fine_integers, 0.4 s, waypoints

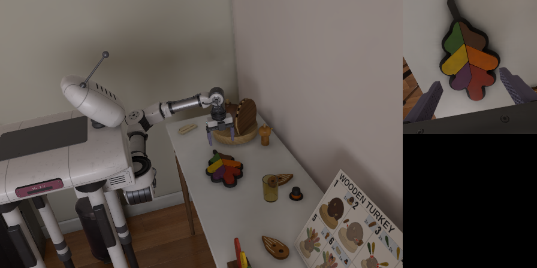R 639 276 157, 0 0 -100, 100 -2 0, 92. Base. Camera 301 -1218 1144, 14 84 -52, 96 -24 -12
63896,27630,15748,-22445,-21978,-16,9206,0,0,0

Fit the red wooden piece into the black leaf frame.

64117,30478,17718,-22428,-21973,-78,10026,-4,-18,0
